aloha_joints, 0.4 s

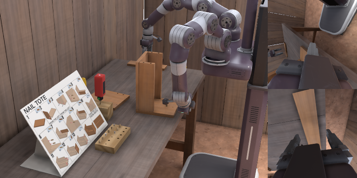R joints 11 68 8 59 0 46 -12, 582 -288 830, 1 0 -100, 2 -100 0, 94. L joints 68 51 36 102 25 40 85, 160 277 799, -1 -75 -67, 0 67 -75, 0. Torso joints 725. Base. Camera -192 1885 1663, 34 -84 -42, -93 -37 0
[1.191, 0.889, 0.632, 1.785, 0.432, 0.691, 1.485, 0.00, 0.190, 1.179, 0.132, 1.023, 0.002, 0.799, -0.209, 1.00, 0.725, 0.000, 0.000, 0.000]

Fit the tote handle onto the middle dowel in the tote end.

[1.191, 0.890, 0.632, 1.784, 0.433, 0.691, 1.485, 0.00, 0.183, 1.243, 0.135, 0.981, 0.001, 0.775, -0.193, 1.00, 0.725, 0.000, 0.000, 0.000]
